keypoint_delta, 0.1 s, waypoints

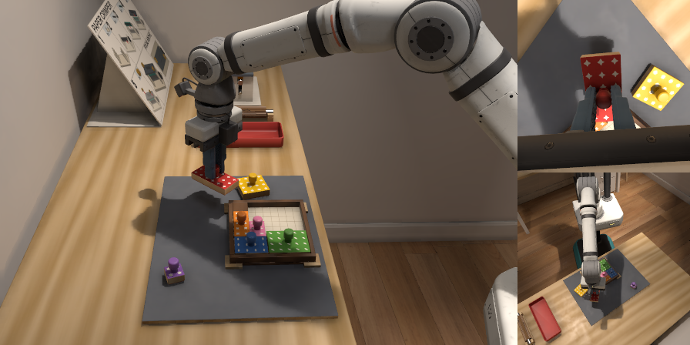R -66 546 827, 0 100 0, 61 0 79, 16. Camera 639, 2 55 83, 100 -4 0

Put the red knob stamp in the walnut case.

R560500476507499515496499481
